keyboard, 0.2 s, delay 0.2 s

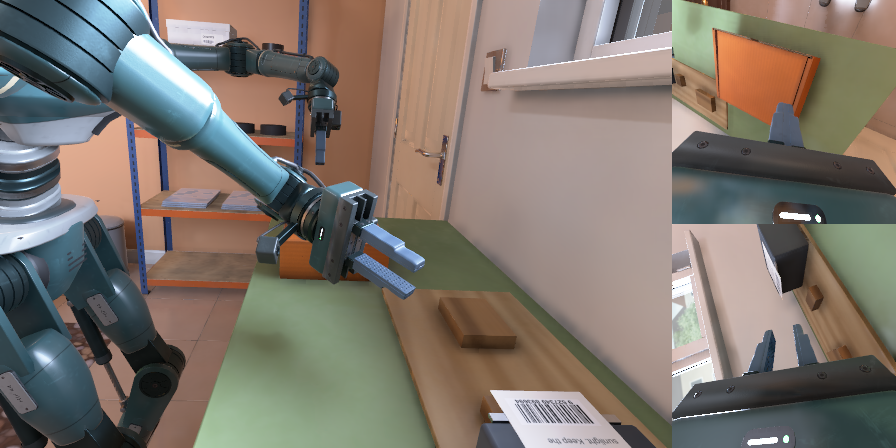R 87 174 391, 73 24 -64, -13 97 21, 26. L -27 129 893, 4 89 -46, -6 46 89, 0. Base. Camera 299, 2 30 95, 100 -7 0

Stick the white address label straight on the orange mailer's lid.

R> d20 s18 e6
